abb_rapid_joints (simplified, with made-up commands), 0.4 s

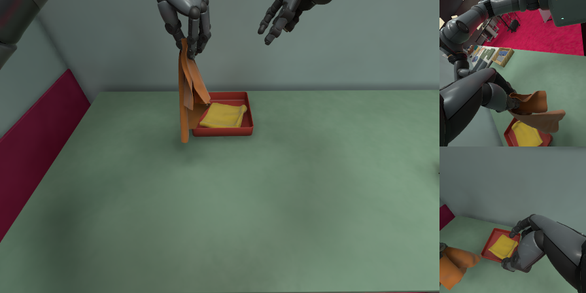R joints 115 77 -92 104 110 -53 67, 622 -110 360, -10 53 -84, 99 -4 -15, 32, tips 17 13 124, 26 79 125, 6 44 75, -13 40 67. L joints 84 52 -40 87 120 -93 -49, 554 61 353, 12 -5 -99, 34 94 0, 0, tips 17 -39 125, 24 -53 126, 6 -53 126, -13 -48 121. Torso joints 585. Base. Head 0 49. Camera 128 0 537, 66 0 -75, 0 -100 0
T_ROB_R: MoveAbsJ [114.6,76.8,-92.4,104.2,110.1,-52.6,66.7], v10, fine, tool0;
T_ROB_R: g_MoveTo 31.6;
T_ROB_R: Set_thumb [16.6,13.3,123.8];
T_ROB_R: Set_index [26.5,79.1,124.7];
T_ROB_R: Set_middle [5.6,43.9,74.6];
T_ROB_R: Set_ring [-13.1,40.0,66.6];
T_ROB_L: MoveAbsJ [84.0,52.1,-40.4,87.4,120.2,-93.2,-49.1], v10, fine, tool0;
T_ROB_L: g_MoveTo 0.0;
T_ROB_L: Set_thumb [16.6,-39.2,125.0];
T_ROB_L: Set_index [23.9,-52.6,125.5];
T_ROB_L: Set_middle [5.6,-52.9,125.9];
T_ROB_L: Set_ring [-12.6,-47.8,120.8];
Set_torso [584.9];
Set_base [0.0,0.0,0.0];
Set_head [-0.1,48.7];

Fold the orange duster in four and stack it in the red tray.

T_ROB_R: MoveAbsJ [114.6,76.7,-92.3,104.1,110.2,-52.8,66.5], v10, fine, tool0;
T_ROB_R: g_MoveTo 32.0;
T_ROB_R: Set_thumb [16.7,13.1,123.7];
T_ROB_R: Set_index [26.3,79.6,124.6];
T_ROB_R: Set_middle [5.6,43.9,74.7];
T_ROB_R: Set_ring [-13.3,39.9,66.7];
T_ROB_L: MoveAbsJ [84.0,52.3,-40.4,87.7,120.0,-92.9,-48.7], v10, fine, tool0;
T_ROB_L: Set_thumb [19.3,-65.0,114.5];
T_ROB_L: Set_index [22.8,-37.0,119.1];
T_ROB_L: Set_middle [5.6,-44.0,121.4];
T_ROB_L: Set_ring [-13.1,-47.6,121.4];
Set_base [0.2,0.0,0.0];
